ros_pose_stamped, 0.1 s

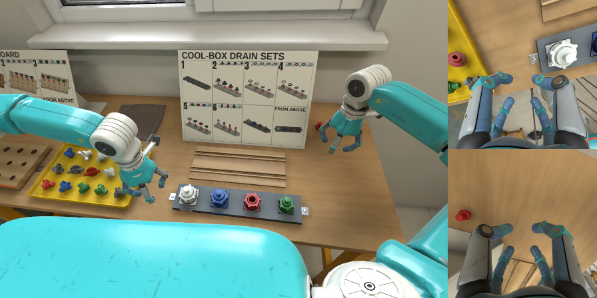R 499 -395 76, 1 4 -100, -85 52 1, 45, tips 0 -29 123, 29 0 123, 0 29 123, -29 0 123. L 323 123 89, 0 0 -100, 43 -90 0, 46, tips 0 29 123, 30 0 123, 0 -30 123, -30 0 123. Base. Camera 33 -142 630, 62 11 -78, 8 -99 -8
right_pose: {position: {x: 0.4993, y: -0.3953, z: 0.0756}, orientation: {x: -0.489, y: 0.872, z: 0.014, w: 0.012}}
right_gripper: {position: 0.0448}
right_thumb: {thumb_x: 0.0000, thumb_y: -0.0293, thumb_z: 0.1230}
right_index: {index_x: 0.0293, index_y: 0.0000, index_z: 0.1231}
right_middle: {middle_x: 0.0000, middle_y: 0.0289, middle_z: 0.1234}
right_ring: {ring_x: -0.0291, ring_y: 0.0000, ring_z: 0.1229}
left_pose: {position: {x: 0.3235, y: 0.1229, z: 0.0886}, orientation: {x: 0.975, y: 0.222, z: -0.002, w: 0.000}}
left_gripper: {position: 0.0456}
left_thumb: {thumb_x: 0.0000, thumb_y: 0.0294, thumb_z: 0.1231}
left_index: {index_x: 0.0296, index_y: 0.0000, index_z: 0.1232}
left_middle: {middle_x: 0.0000, middle_y: -0.0296, middle_z: 0.1227}
left_ring: {ring_x: -0.0296, ring_y: 0.0000, ring_z: 0.1228}
base: {forward: 0.0000, left: 0.0000, turn_left: 0.000}

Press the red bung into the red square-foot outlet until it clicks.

right_pose: {position: {x: 0.5622, y: -0.3968, z: 0.0695}, orientation: {x: -0.435, y: 0.900, z: 0.015, w: 0.021}}
right_gripper: {position: 0.0450}
right_thumb: {thumb_x: 0.0000, thumb_y: -0.0290, thumb_z: 0.1228}
right_index: {index_x: 0.0294, index_y: 0.0000, index_z: 0.1231}
right_middle: {middle_x: 0.0000, middle_y: 0.0290, middle_z: 0.1234}
right_ring: {ring_x: -0.0294, ring_y: 0.0000, ring_z: 0.1227}
left_pose: {position: {x: 0.3236, y: 0.1230, z: 0.0884}, orientation: {x: 0.975, y: 0.222, z: -0.002, w: 0.000}}
left_gripper: {position: 0.0454}
left_thumb: {thumb_x: 0.0000, thumb_y: 0.0293, thumb_z: 0.1230}
left_index: {index_x: 0.0303, index_y: 0.0000, index_z: 0.1233}
left_middle: {middle_x: 0.0000, middle_y: -0.0295, middle_z: 0.1228}
left_ring: {ring_x: -0.0295, ring_y: 0.0000, ring_z: 0.1229}
base: {forward: 0.0000, left: -0.0001, turn_left: 0.000}
